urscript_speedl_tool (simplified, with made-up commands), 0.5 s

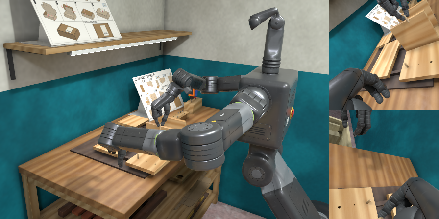R -3 481 1162, 1 100 0, -94 1 -34, 0, tips 15 38 124, 16 56 126, 6 45 62, -10 43 56, -22 42 51. L -141 526 917, -2 97 26, 8 26 -96, 39, tips 15 -20 124, 24 -74 125, 6 -74 125, -10 -40 65, -21 -39 59. Base. Camera 689, 1 34 94, 100 -3 0

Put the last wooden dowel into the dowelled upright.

right: speedl(in_tool([0.101, 0.071, 0.169, -0.01, 0.01, -0.27]), a=5)
right: rq_move(255)
right: set_thumb([0.000, 0.000, 0.000])
right: set_index([0.000, 0.000, 0.000])
right: set_middle([0.000, 0.000, 0.000])
right: set_ring([0.000, 0.000, 0.000])
right: set_little([0.000, 0.000, 0.000])
left: speedl(in_tool([0.000, 0.000, 0.000, 0.00, 0.00, 0.00]), a=5)
left: rq_move(153)
left: set_thumb([0.000, 0.000, 0.000])
left: set_index([0.000, 0.000, 0.000])
left: set_middle([0.000, 0.000, 0.000])
left: set_ring([0.000, 0.000, 0.000])
left: set_little([0.000, 0.000, 0.000])
set_base([0.000, 0.000, 0.000])
